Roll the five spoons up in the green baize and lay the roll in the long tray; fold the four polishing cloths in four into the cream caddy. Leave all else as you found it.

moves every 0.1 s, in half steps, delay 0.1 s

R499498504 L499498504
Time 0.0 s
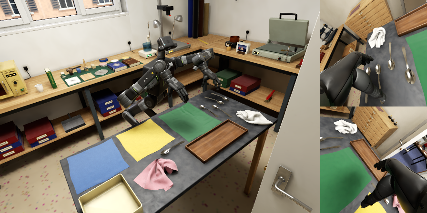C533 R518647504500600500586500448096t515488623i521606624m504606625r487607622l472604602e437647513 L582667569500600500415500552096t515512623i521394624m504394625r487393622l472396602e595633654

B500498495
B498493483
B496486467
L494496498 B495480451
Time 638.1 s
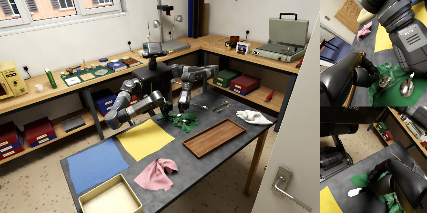C533 R496696532500600500551500586006t515536624i524557625m506557625r490540566l478539560e416671491 L525679514500600500537500593000t516460624i524450626m506451625r490458561l478460555e590645591

R503514510500504500500
R502508507
R500504504
hold
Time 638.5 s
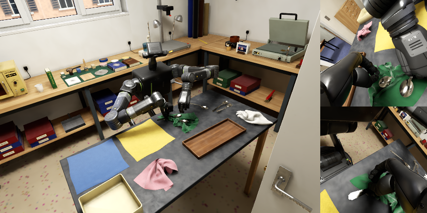C533 R496698533500600500553500585006t515536624i524557625m506557625r490540566l478539560e416672491 L525679514500600500537500593000t516459623i524450626m506451625r490458561l478460555e590645591

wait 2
R501500503
R501504503
R501508503
R499510502
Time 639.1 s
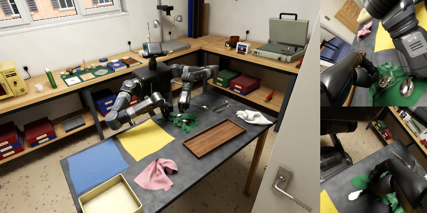C533 R497699534500600500553500585006t515536624i524557625m506557625r490540566l478539560e416673492 L525679514500600500537500593000t516459623i524450626m506451625r490458561l478460555e590645591

R499510502
hold
hold
Rt500500501
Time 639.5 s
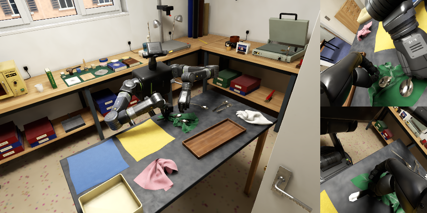C533 R497700534500600501553499585006t515536624i523556625m506557625r490540566l478539560e415673492 L525679514500600500537500593000t516459623i524450626m506451625r490458561l478460555e590645591

R500508500i500502501
R500508500498500499500 L500498504500498500500t501500500i500500499m500499500r500501501
R499510502499502497500t499500500i501502501 L499500508499494502500t500504501i500495500m500494501r500501503l500500502
R497510501500502494500 L498502516501488503500t500508501i501490501m500489501r500502504
R497508501499502491500 L496504526502484505500t500508501i500489501m500489501
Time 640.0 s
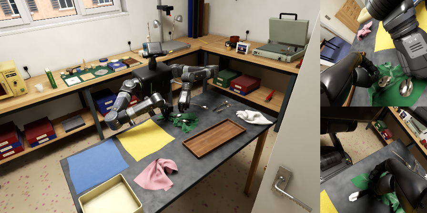C533 R497700534501600501553499585005t515537625i523556625m506557625r490540566l478539560e415674492 L524679515500600500536500593000t516460623i524449625m506450625r490459562l478460555e590645591

R497508501500502489500i500503501 L497506535502478507500i500493500m500493500r500500502l500500502
R497508503500504487500 L498506540502472507500r500500502
R497508503501504485500 L495510541502470507500t499501500
R497508503502504484500 L493514540501470509500l501501502
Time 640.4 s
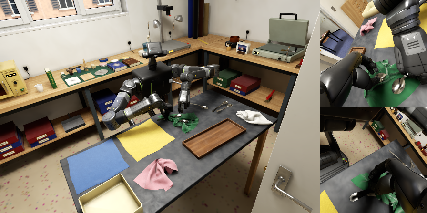C533 R496700534509600501555494583005t515537624i524557625m506557625r490540566l478539560e409674494 L524681522495600501519500598013t516467624i524439626m506439625r490460566l478460558e592645595

R497510503503504482500 L490524537501470509500
R497510503501506479500 L489532534501470509500
R497510503501506479500t499499501 L486536527502472507500
R497510503503506480500i500499500 L487536523500474506500
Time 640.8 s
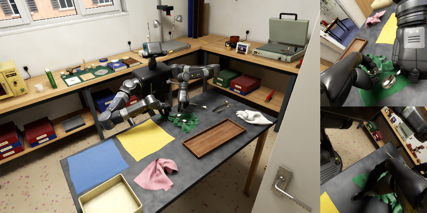C533 R496700534522598501557487581006t515537624i524559626m506557625r490540566l478539560e401675497 L521686528489599500499500600014t515468624i524439626m506439625r490460566l479461560e593648596

R499510504504504484500t500498501 L488530515500480504500e495506490
R500512504502504490500 L493520512501488503500
R503512503502502494500t501496501 L497510507499494502500
R503510503t502496501
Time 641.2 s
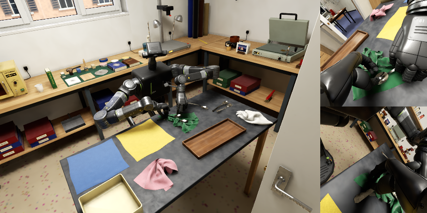C533 R495700534531595501558481579004t513539624i524558626m506557625r490540566l478539560e395675499 L519692531487599498487500599014t515468624i524439626m506439625r490460566l479461560e593649595

Rt503495501 L502500501
hold
Rt504495501
Rt504494502
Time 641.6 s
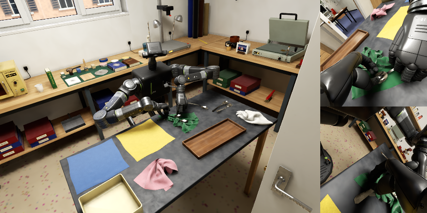C533 R496700534532595501558480579004t513538623i524558626m506557625r490540566l478539560e395675499 L519692531486599498486500599014t515468624i524439626m506439625r490460566l479461560e593649595

hold
Rt505493502
Rt505493502
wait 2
Rt503499502i500495500m500496500
Rt502502501i500493499m500495500
Rt501503501i500493499m500495500
Rt502504500i500493499m500495500
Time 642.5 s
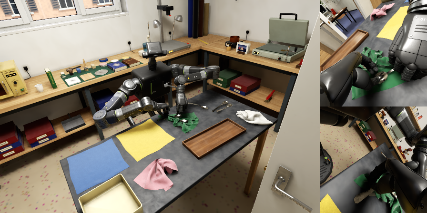C533 R496700534532595501558480579000t513539624i524553626m506553625r490540566l478539560e395675499 L519692531486599498486500599014t515468624i524439626m506439625r490460566l479461560e592649595

Rt502505501m500495500 L503498503
Rt502505500i500495499m500494499
Rt502505500m500495499
Rt503512496i498493497m499491496l501500499
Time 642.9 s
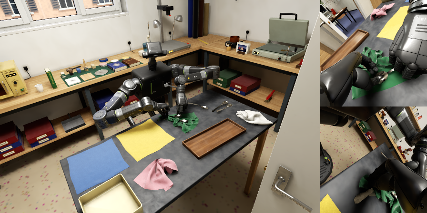C533 R496700534532595501558480579000t513543625i525549625m507551627r490540566l478539560e395675499 L519692531486599498486500599014t515468624i524439626m506439625r490460566l479461560e593649595

Rt505528488i495487494m497484491r500500497l501500498
Rt507541478i492482491m496478486l501500497
Rt507541477m496477485r500500497
Rr500500497l500500497
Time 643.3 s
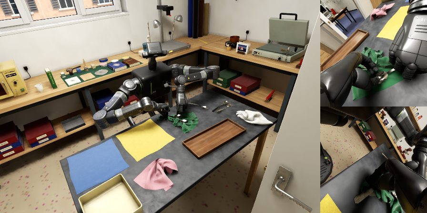C533 R496700534532595501558480579000t513547624i523544623m507552627r490540563l479539557e395675500 L519692531486599498486500599014t515468624i524439626m506439625r490460566l479461560e593649595

Rr500500497
Rt507538478l500500498
Rr500501497l501501498
Rl501501498
Rr500501497l500501498
Rl500500498
Rr500501498l500501498 L499500502
R501510503 L499502502501500498500
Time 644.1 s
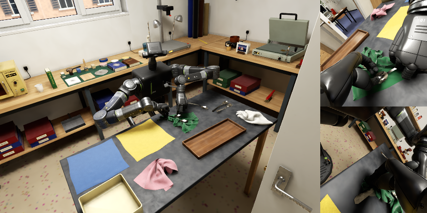C533 R496700534532595502558479579000t513547624i523543623m506552628r490541557l479541552e395675500 L519692531486599498486500599014t515468624i524439626m506439625r490460566l479461560e593649595

Rr500501499l500501499 L499506502501498496500
Rr499501499 L497508503500498494500
L497510503500496494500
Rr500501499 L495512502500498494500
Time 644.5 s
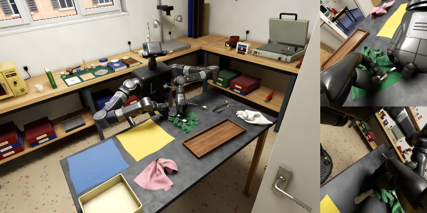C533 R496700534532595502558479579000t513547624i523543623m506552628r490542556l478542551e395675499 L519694531489599498485500599014t515468624i524439626m506439625r490460566l479461560e592649593

L497512503501498492500
L497512503501498492500
L497508503
L497506501501498498500
